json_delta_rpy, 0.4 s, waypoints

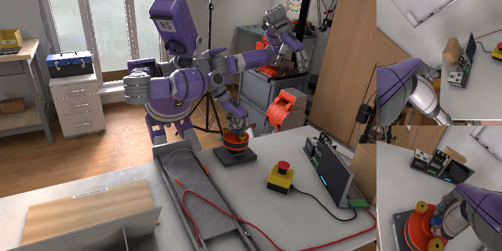R 450 82 135, 0 0 -100, 78 62 0, 17, tips 14 29 124, 23 62 125, 6 62 125, -10 43 56. L 379 372 335, 0 0 -100, -94 -34 0, 96, tips 15 12 123, 21 -106 124, 4 -106 125, -13 -107 122. Base. Camera 1212 -469 688, -79 35 -50, 41 91 -1

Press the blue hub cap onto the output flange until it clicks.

{"right": {"position": {"x": 0.2, "y": -0.6, "z": -11.5}, "rotation": {"roll": -0.2, "pitch": 0.4, "yaw": 0.0}, "grip": 0.03, "thumb": {"thumb_x": 2.4, "thumb_y": 24.4, "thumb_z": -8.1}, "index": {"index_x": -1.6, "index_y": -12.4, "index_z": -3.9}, "middle": {"middle_x": -0.4, "middle_y": -12.4, "middle_z": -5.0}, "ring": {"ring_x": 0.0, "ring_y": -0.1, "ring_z": 0.2}}, "left": {"position": {"x": 0.5, "y": 0.1, "z": -0.2}}, "base": {"forward": -0.1, "left": 0.2, "turn_left": 0.0}}
